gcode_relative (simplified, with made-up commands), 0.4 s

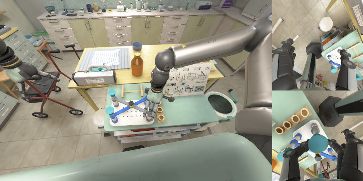R 374 -153 239, -12 3 -99, -83 55 12, 28, tips 0 -24 143, 23 78 145, 0 22 145, -23 78 145. L 516 429 365, -1 0 -100, 65 -76 -1, 126, tips 0 76 145, 23 -74 147, 0 -74 147, -23 -74 147. Base. Camera 128 -11 759, 59 -10 -80, -16 -99 0

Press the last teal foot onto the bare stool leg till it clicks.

T1 G91 G1 X-0.3 Y-1.7 Z-0.6 A0.0 B0.0 C0.0 S13.5
